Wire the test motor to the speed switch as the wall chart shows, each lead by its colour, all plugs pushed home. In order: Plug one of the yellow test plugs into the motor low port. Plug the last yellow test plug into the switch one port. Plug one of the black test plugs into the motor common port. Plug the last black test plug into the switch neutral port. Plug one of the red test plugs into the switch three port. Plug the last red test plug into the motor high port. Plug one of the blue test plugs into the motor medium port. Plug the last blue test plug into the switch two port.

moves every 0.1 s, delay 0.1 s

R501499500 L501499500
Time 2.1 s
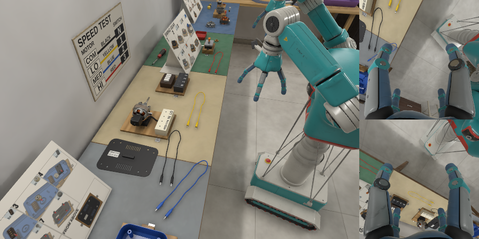C546 R601608503500600500456500410126t500427623i572500623m500572623r428500623e654589538 L566612398500600500545500590126t500573623i573500623m500427623r427500623e604594348

B505500500
B518500500
B533500500
B543500501
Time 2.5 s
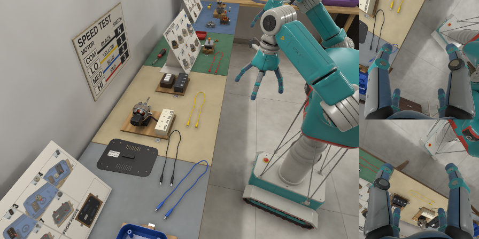C546 R597608505499600501456500410126t500427623i572500623m500572623r428500623e650589540 L562611400500600500545500589126t500573623i573500623m500427623r427500623e601594349

B549500501
B548500501
B539500501
B525500501
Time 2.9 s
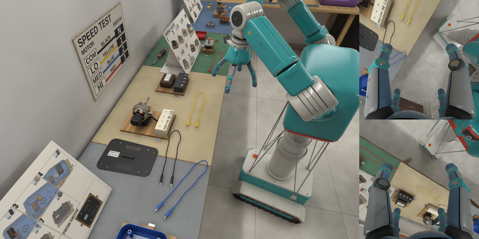C546 R577609515500600500456500410126t500427623i572500623m500572623r428500623e633589549 L542612410500600500545500590126t500573623i573500623m500427623r427500623e583594358

R505496497
hold
hold
hold
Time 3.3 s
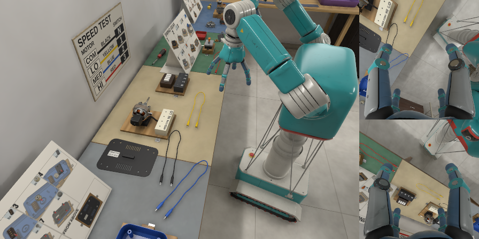C546 R574608516500600500456500410126t500427623i572500623m500572623r428500623e627589551 L539611411500600500544500590126t500573623i573500623m500427623r427500623e578594361

L499499500
hold
hold
hold
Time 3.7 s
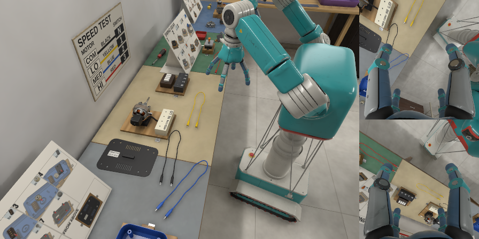C546 R574608516500600500456500410126t500427623i572500623m500572623r428500623e627589551 L539612411500600500544500590126t500573623i573500623m500427623r427500623e578594361

hold
hold
Rt500507500i494500500m500494500r506500500 L496513507497512500500t500493500i493500500m500507500r507500500
Rt500512500i488500500m500488500r512500500 L489527514495525501500t500488500i488500500m500512500r512500500
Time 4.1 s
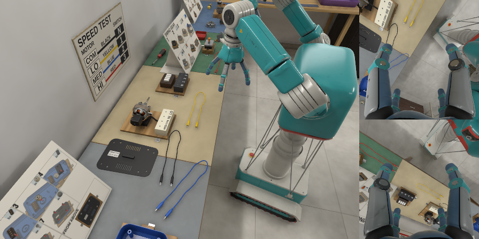C546 R574608516500600500456500410126t500428623i572500623m500572623r428500623e627589551 L539612411500600499546501589126t500573623i573500623m500427623r427500623e578594361

Rt500511500i489500500m500489500r511500500 L486533518493532500500t500489500i489500500m500511500r511500500
Rt500509499i490500499m500490499r510500499 L487531518492534499500t500491500i489500500m500511500r511500500
Rt500506500i490500500m500490500r510500500 L488529518492536498500t500494500i489500500m500511500r511500500
Rt500505500i489500500m500489500r511500500 L488528517492536498500t500495500i489500500m500511500r511500500e488498518
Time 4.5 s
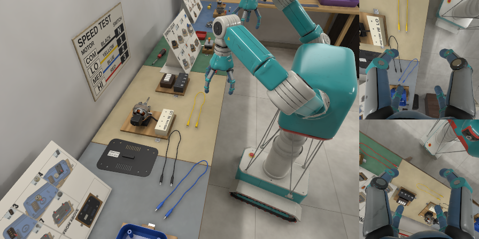C546 R574608516500600500456500410101t500443623i557500623m500557623r443500623e627589551 L532628420498599487586508550101t500558624i556500624m500444624r444500624e571595367

Rt500505500i488500500m500488500r512500500 L489528516491537496500t500495500i489500500m500511500r511500500
Rt500506500i489500500m500489500r511500500 L490526516491536495500t500494500i489500500m500511500r511500500
Rt500507500i489500500m500489500r511500500 L489526516491537494500t500493500i489500500m500511500r511500500
Rt500508500i488500500m500488500r512500500 L489525515490537493500t500492500i488500500m500512500r512500500
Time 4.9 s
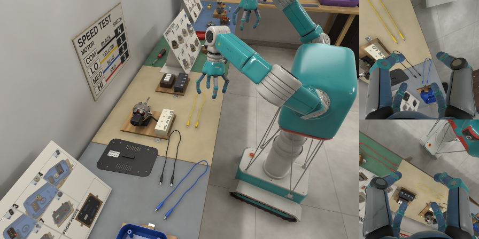C546 R574608516500600500456500410083t500448623i545500623m500545623r455500623e627589551 L527639426495597477600506504084t500552624i545500624m500455624r455500624e566595374

Rt500509500i488500500m500488500r512500500 L490524515490536492500t500491500i488500500m500512500r512500500
Rt500509500i493500500m500493500r507500500 L490524515490536490500t500491500i493500500m500507500r507500500e486505525
Rt500511500i494500500m500494500r506500500 L490524514489536489500t500489500i494500500m500506500r506500500e487506526
Rt500512500i496500500m500496500r504500500 L490523514489536488500t500488500i496500500m500504500r504500500e487508526
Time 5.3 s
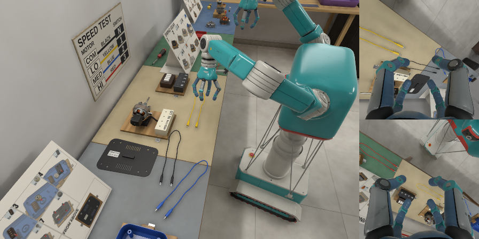C546 R574608516500600500456500410061t500459623i534500624m500534624r466500624e627589551 L522651433493593465587489452062t500541624i534500624m500466624r466500624e559597384

Rt500503499i493500498m500493498r507500498 L490523514489535487500t500496499i492500498m500508498r508500498
Rt500510497i482500494m500482494r518500494 L491522513489534486500t500490497i482500494m500518494r518500494
Rt500503499i497500499m500496499r503500499 L491522512488534485500t500496499i496500499m500504499r504500499
Rt500510498i491500497m500491497r509500497 L491522512488534484500t500491498i493500498m500507498r507500498
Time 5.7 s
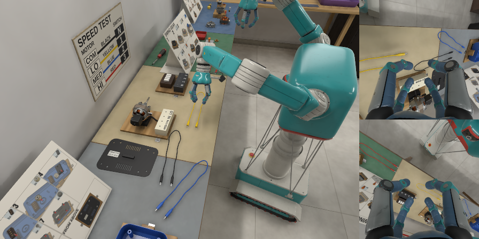C546 R574608516500600500456500410039t500469622i522500621m500522621r478500621e627589551 L518662439490588454547463420039t500530622i522500621m500478621r478500621e553602396

Rt500499502i509500503m500509503r491500503 L492522512488534483500t500501502i509500503m500491503r491500503e491514527
L492522511487533482500t500502501e493513528
L492521510487532480500
L492522509487531479500
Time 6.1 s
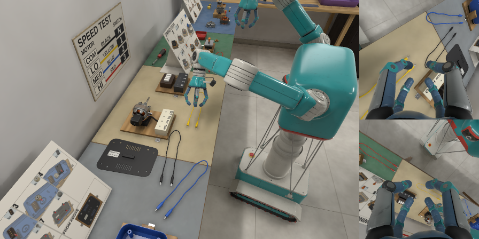C546 R574608516500600500456500410043t500471623i528500623m500527623r472500623e627589551 L513672444487581443492442419043t500529623i527500623m500473623r473500623e549608408

L493522508486531478500
L494521508486531478500
L495521505486529477500
L496521501487526478500
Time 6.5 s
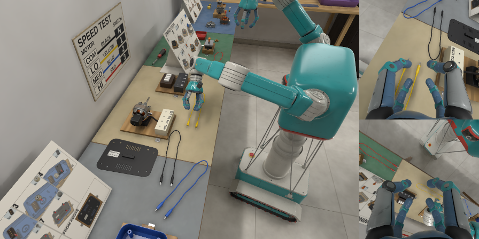C546 R574608516500600500456500410046t500470624i530500623m500530623r470500623e627589551 L510681447485573433440440448046t500530623i529500623m500471623r471500623e546617418

L497522497491517485500
L498522494496508493500e498511505
R501499499 L500513495e499505500
L501503498
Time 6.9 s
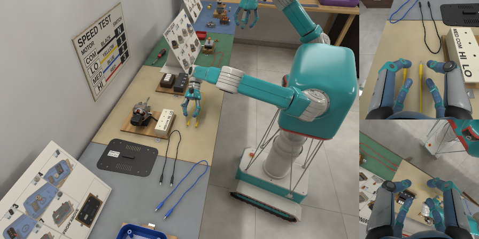C546 R574608516500600500456500410046t500470624i530500623m500530623r470500623e627589551 L508691446484568428420449469046t500530623i529500623m500471623r471500623e545625423

hold
hold
hold
hold
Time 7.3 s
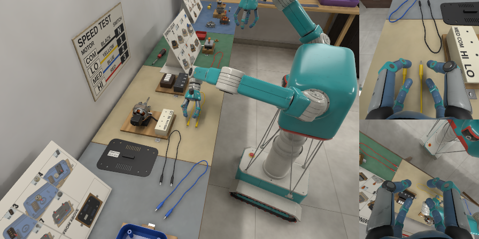C546 R574608516500600500456500410046t500470624i530500623m500530623r470500623e627589551 L509692446483568429420449469046t500530623i529500623m500471623r471500623e545625423

R502498499 L501497499
hold
hold
R501498500 L501498500
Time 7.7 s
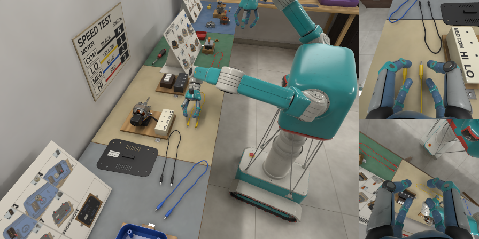C546 R574608516500600500456500410046t500470624i530500623m500530623r470500623e627589551 L509691445483568429420449469046t500530623i529500623m500471623r471500623e545625423

hold
L500499499t500497500i496500500m500504500r504500500
L497506494t500496500i495500500m500505500r505500500
L494512489500501500500t500496500i495500500m500505500r505500500
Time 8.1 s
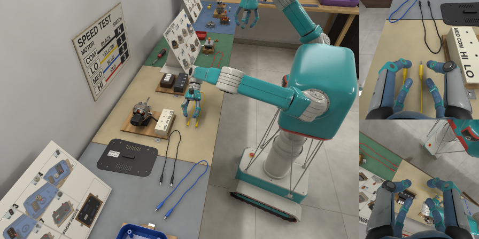C546 R574608516500600500456500410046t500470624i530500623m500530623r470500623e627589551 L508692445483568429420448469043t500528623i528500623m500472623r472500623e545625423

L495514490t500499500i499500499m500501499r501500499
L499511495t500495498i491500497m500509497r509500497
L500508499t500498500i499500500m500501500r501500500
L500506500t500496499i494500498m500506498r506500498
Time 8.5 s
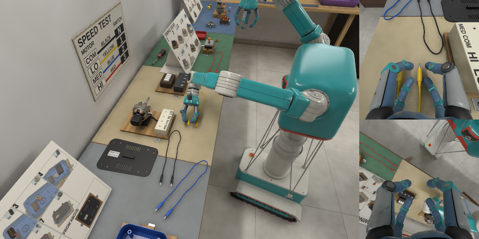C546 R574608516500600500456500410046t500470624i530500623m500530623r470500623e627589551 L507697442483568429420449470032t500524622i522500622m500478622r478500622e544628421

L501503499t500492497i488500495m500512495r512500495
Lt500500501i499500500m500501500r501500500
Lt500503502i506500503m500494503r494500503
Li509500504m500490504r490500504
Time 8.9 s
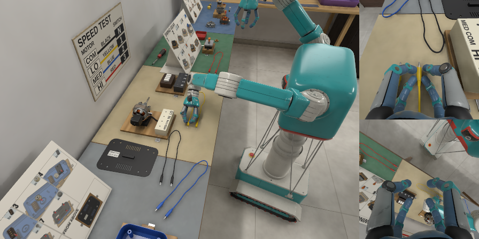C546 R574608516500600500456500410046t500470624i530500623m500530623r470500623e627589551 L506699442483568429420449470026t500521622i518500621m500482621r483500621e544629421

hold
Lm500492502r492500502
Lr492500503
Lt500495500i495500500m500499502r499500502
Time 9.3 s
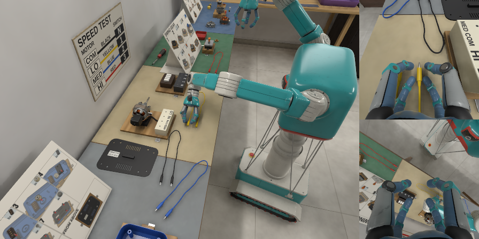C546 R574608516500600500456500410046t500470624i530500623m500530623r470500623e627589551 L506699442483568429420448470030t500524623i523500623m500480622r480500622e544629421

L501502500m500502502r501500502
L501504500t500495500i494500500m500502501r503500501
Lt500495500i494500500m500504501r504500501
L500504499t500495500i494500500m500504501r504500501
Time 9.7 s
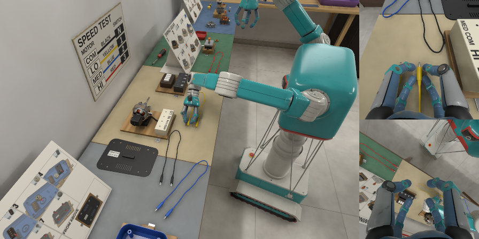C546 R574608516500600500456500410046t500470624i530500623m500530623r470500623e627589551 L507699442483568429420448470022t500518623i518500623m500483622r483500623e544629421

Lt500495500i494500500m500503501r499500501
Lt500495499i494500499m500498500
Lt500495500i494500500m500497500
Lt500495500i494500499
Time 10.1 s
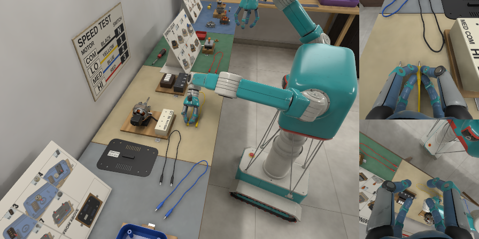C546 R574608516500600500456500410046t500470624i530500623m500530623r470500623e627589551 L506699442483568429420448470013t500512623i512500623m500485623r485500623e544630422

Lt500496500i495500500
L501503498t500495500i494500500
Lt500495500i495500500
Lt500495500i495500499
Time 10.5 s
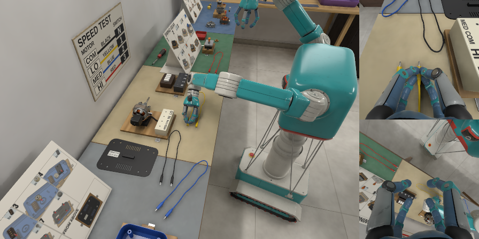C546 R574608516500600500456500410046t500470624i530500623m500530623r470500623e627589551 L506699442482568429420448470009t500508624i507500624m500485622r486500622e544630421

Lt500494496i490500494m500506497r507500497
Lt500487490i479500485m500517491r518500490
Lt500480483i470500474m500527482r527500481
L501501498t500479483i469500472m500528480r528500479
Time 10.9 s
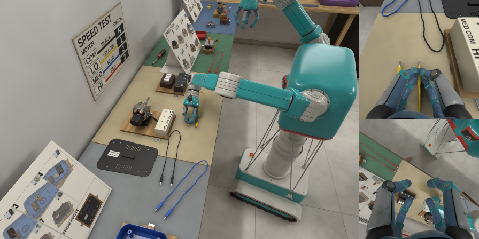C546 R574608516500600500456500410046t500470624i530500623m500530623r470500623e627589551 L506700442483568429420448470005t500505623i505500623m500487621r487500621e544630421

L501497498t500480485r527500480
L500492498t500482486
L500485499t500484489i472500477m500524485r524500484
L501481500t500488492i477500483m500518489r519500489
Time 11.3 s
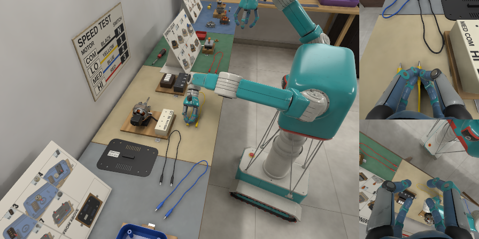C546 R574608516500600500456500410046t500470624i530500623m500530623r470500623e627589551 L506698442483568429420449470002t500503621i505500623m500488621r488500621e544629421

L501476501e503486498
L501473500r520500488e504483498
L501481500m500519488
hold
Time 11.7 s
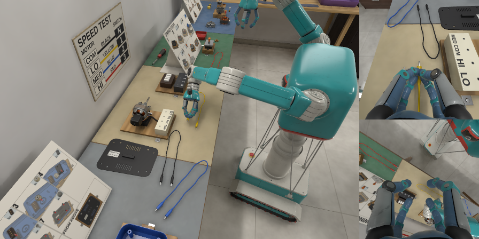C546 R574608516500600500456500410046t500470624i530500623m500530623r470500623e627589551 L506688442483568429420448470003t500504621i505500623m500488621r488500621e545623420

hold
hold
L501498499
L499490499504497505500
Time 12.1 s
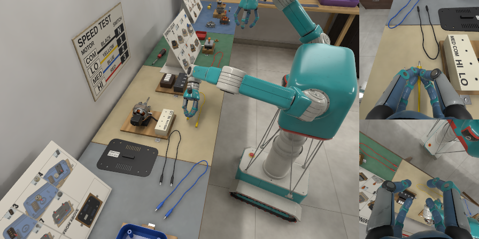C546 R574608516500600500456500410046t500470624i530500623m500530623r470500623e627589551 L506688442483568429420449470003t500504621i505500623m500488621r488500621e545622420

L497477500511493514500
L494469502517489520500
L491469502522486523500
L487473502524484523500e506481473
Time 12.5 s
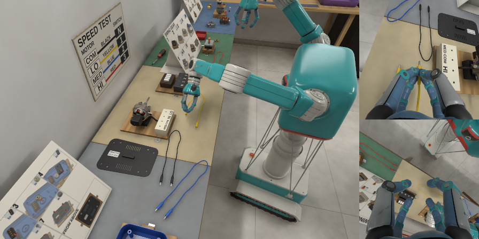C546 R574608516500600500456500410046t500470624i530500623m500530623r470500623e627589551 L504679443475576440437440451003t500504621i505500623m500488621r488500621e546616413

L485476503525483522500e506485474
L485479503526483521500e505490474
L485482503527482519500e505493474
L485484503528482518500
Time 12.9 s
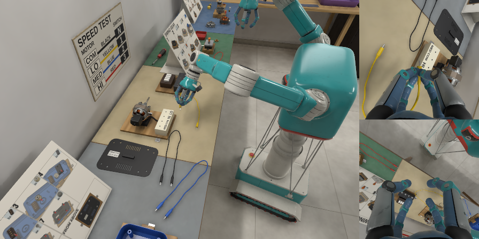C546 R574608516500600500456500410046t500470624i530500623m500530623r470500623e627589551 L497670445461584463473451417003t500504621i505500623m500488621r488500621e549610401

L485486503529482517500
L485490503529482515500
L485494503530482513500
L485498503532482512500
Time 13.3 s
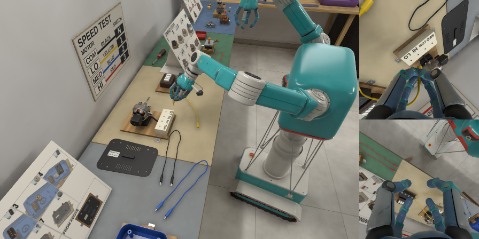C546 R574608516500600500456500410046t500470624i530500623m500530623r470500623e627589551 L490665447447584487506489401003t500504621i505500623m500488621r488500621e551609390

L486502502533482510500
L489507501532484508500
L493513501529487507500e503512479
L497519501522491505500
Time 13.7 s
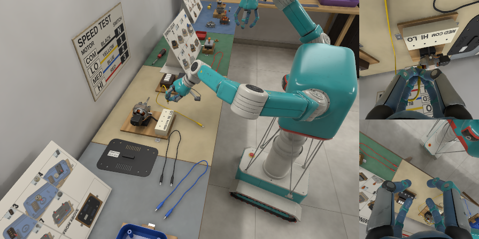C546 R574608516500600500456500410046t500470624i530500623m500530623r470500623e627589551 L483667448436576511529537412003t500504621i505500623m500488621r488500621e551614380

L500524500
L501521499502499500500
L500510499
hold
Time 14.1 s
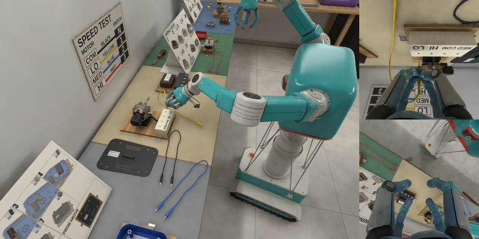C546 R574608516500600500456500410046t500470624i530500623m500530623r470500623e627589551 L483677449433572518532550420003t500504621i505500623m500488621r488500621e551619376

L501498500
hold
hold
hold
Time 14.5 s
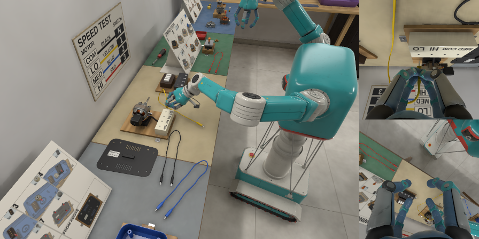C546 R574608516500600500456500410046t500470624i530500623m500530623r470500623e627589551 L482677449433572517532550420003t500504621i505500623m500488621r488500621e551619377

hold
L499501500501500500500
L498504501
L498507502
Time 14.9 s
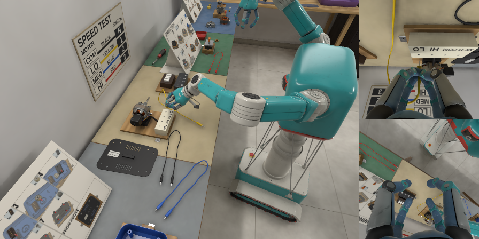C546 R574608516500600500456500410046t500470624i530500623m500530623r470500623e627589551 L482678449433572518532550420003t500504621i505500623m500488621r488500621e551620377

L500508502501500500500
L500507501
L500504500
L499501500
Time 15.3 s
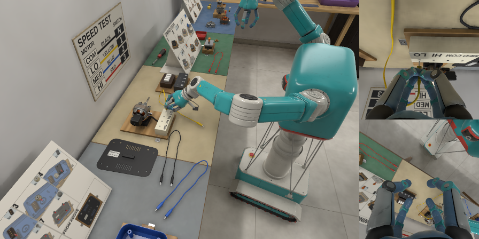C546 R574608516500600500456500410046t500470624i530500623m500530623r470500623e627589551 L481681450433572519533551420003t500504621i505500623m500488621r488500621e550622378

L499500500
L499500500
L499500500
L500501500
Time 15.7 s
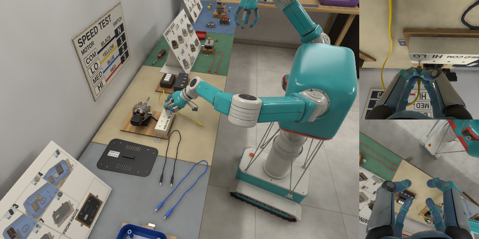C546 R574608516500600500456500410046t500470624i530500623m500530623r470500623e627589551 L481682450433572519532551420003t500504621i505500623m500488621r488500621e549622378

L502502500
hold
hold
hold
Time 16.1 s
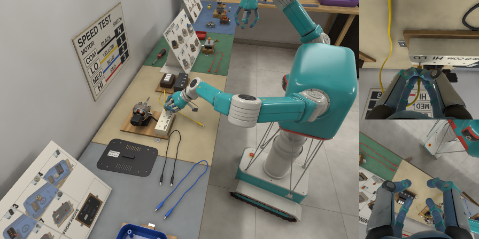C546 R574608516500600500456500410046t500470624i530500623m500530623r470500623e627589551 L481683450433572519532551420003t500504621i505500623m500488621r488500621e549623378

Lt500485489i474500479m500521485r523500485
Lt500483487i472500476m500524483r525500482
Lt500481486i469500473m500527481r528500480
L501500499
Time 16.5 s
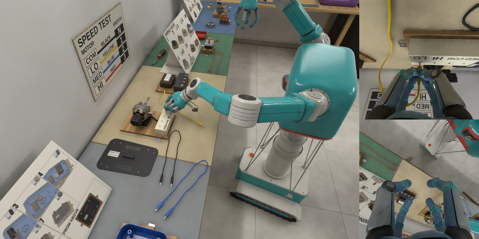C546 R574608516500600500456500410046t500470624i530500623m500530623r470500623e627589551 L481683450433572519532551420002t500504621i505500623m500488621r488500621e549623378

L501502500
L501505500m500526480
L501507500
L501508500
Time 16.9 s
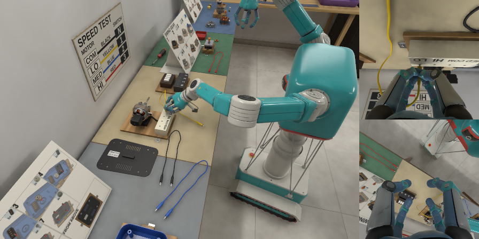C546 R574608516500600500456500410046t500470624i530500623m500530623r470500623e627589551 L481685450432571519532551420002t500503621i505500623m500488621r488500621e549624378

L501509499
L501510499
hold
L501507499
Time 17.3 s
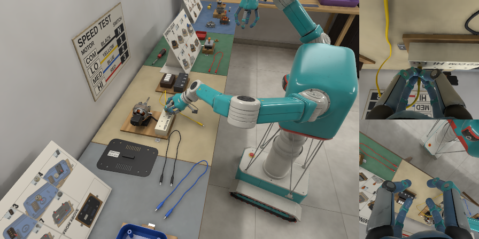C546 R574608516500600500456500410046t500470624i530500623m500530623r470500623e627589551 L481686450432571519532552421002t500503621i505500623m500488621r488500621e548624378

Lm500526481
hold
L501505499t500486490i475500481m500521486r522500486
L501503499t500495497i491500495m500508496r508500496e500496503
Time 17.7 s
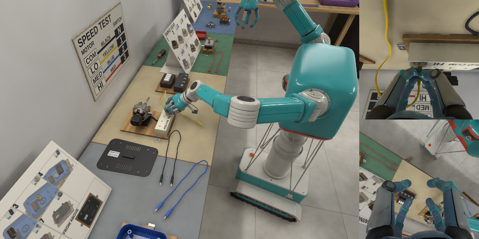C546 R575608516500600500456500410046t500470624i530500623m500530623r470500623e627589551 L481686450432571519532552421002t500503621i505500623m500488621r488500621e548625378

L501500500t500501500i501500500m500499500r499500500e500496503
L501499500t500502500i502500500m500498500r498500500
Lt500503499i502500499m500497500r498500500
L500497500t500503499i503500499m500496500r497500500
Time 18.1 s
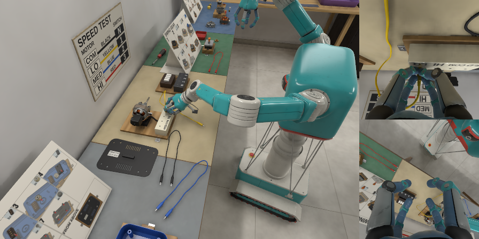C546 R574608516500600500456500410046t500470624i530500623m500530623r470500623e627589551 L481686450433572519532551420007t500506622i509500624m500486621r485500622e549623379

Lt500514501i515500499m500486501r487500500
L500496500t500521502i521500500m500476501r477500500
L501496500i518500500m500483501r482500501
L502496499t500512501i512500500m500493501r493500501
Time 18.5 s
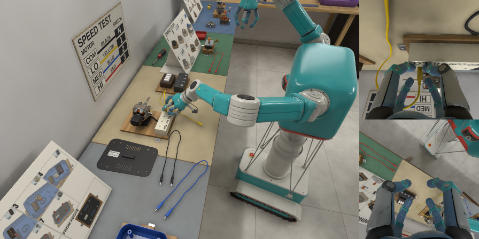C546 R574608516500600500456500410046t500470624i530500623m500530623r470500623e627589551 L481686450433572519532551420037t500521622i522500623m500471623r470500622e549623379

L503497498t500509501i508500500m500502501r502500501
L505495498t500509501i506500500r505500500
L508491497t500508501m500503500
L512485496t500506501i500500501r502500500
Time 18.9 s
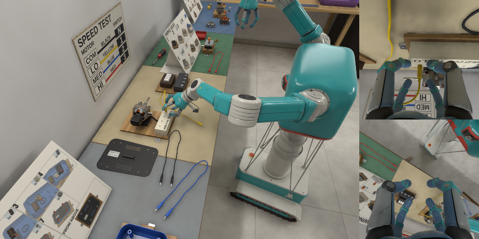C546 R574608516500600500456500410046t500470624i530500623m500530623r470500623e627589551 L482684450433572518532551420049t500531623i531500623m500469623r469500623e549622378

L516478496t500500501i498500500
L524471494t500497500
L530467492498500497500t500496500
L527477493491502488500
